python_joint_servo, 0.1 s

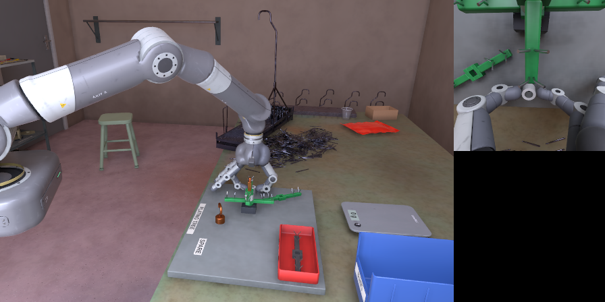R joints -11 65 22 63 -42 66 -141, 713 262 26, 0 -1 -100, -92 38 0, 26, tips 0 -27 158, 30 125 157, 0 23 160, -30 124 157. Torso joints 672. Base. Camera 384 -762 574, 22 91 -36, 97 -23 1
arm.servo_j([-0.184, 1.127, 0.384, 1.103, -0.740, 1.157, -2.465])
arm.gripper.move(0.026)
arm.move_thumb(0.000, -0.027, 0.158)
arm.move_index(0.030, 0.125, 0.157)
arm.move_middle(0.000, 0.023, 0.160)
arm.move_ring(-0.030, 0.124, 0.157)
torso.move(0.672)
base.move(0.000, 0.000, 0.000)

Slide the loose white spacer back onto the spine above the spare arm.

arm.servo_j([-0.184, 1.126, 0.384, 1.105, -0.740, 1.155, -2.464])
arm.gripper.move(0.018)
arm.move_thumb(0.000, -0.023, 0.158)
arm.move_middle(0.000, 0.017, 0.160)
